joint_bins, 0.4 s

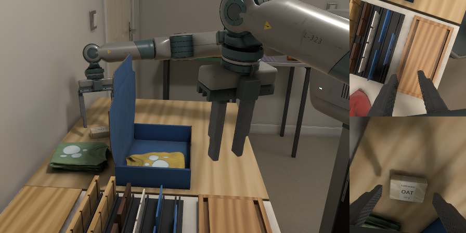R joints 74 48 -70 41 -86 89 -98, 703 -545 49, 0 29 -96, -100 1 0, 103. L joints 94 37 -76 102 99 -99 -23, 595 163 261, 0 -10 -99, -100 0 0, 41. Torso joints 702. Base. Camera 913 647 557, -37 -85 -37, -92 39 3

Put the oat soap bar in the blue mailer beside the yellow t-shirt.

122 126 128 129 128 122 128 205 128 128 128 128 128 128 128 81 128 128 128 128
